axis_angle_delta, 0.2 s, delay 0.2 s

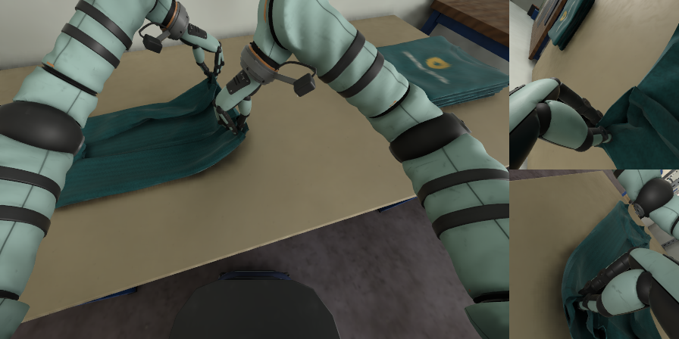R 512 40 87, 0 0 -100, -28 96 0, 0, tips 12 33 105, 18 41 105, 4 42 106. L 704 111 88, 10 2 -99, -27 96 -1, 0, tips 13 -30 105, 18 -42 105, 4 -43 106. Base. Head 0 40. Camera 259 0 360, 49 0 -87, 0 -100 0

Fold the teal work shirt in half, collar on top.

right position: -0.6 1.5 3.7; rotation: -0.53 -0.85 0.02 2.0; thumb: 0.6 3.8 -2.2; index: -0.4 -2.4 -1.4; middle: 0.1 -1.3 -0.8
left position: -0.4 1.3 3.8; rotation: -0.73 -0.68 -0.01 2.1; gripper: 0.0; thumb: 0.4 -3.8 -2.2; index: -0.3 2.3 -1.4; middle: 0.0 1.3 -0.8
base: 0.0 0.0 0.0
